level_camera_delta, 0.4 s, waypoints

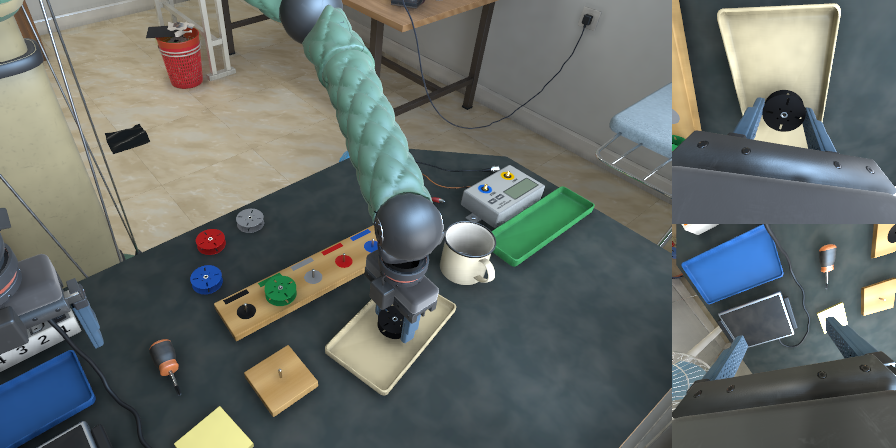R -319 484 294, 0 100 0, 85 0 53, 110. L 100 664 476, 0 100 0, 57 0 -82, 53. Camera 695, 1 69 73, 100 -1 0

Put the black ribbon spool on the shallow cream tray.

R500500500500500500500 L499516500500500500497
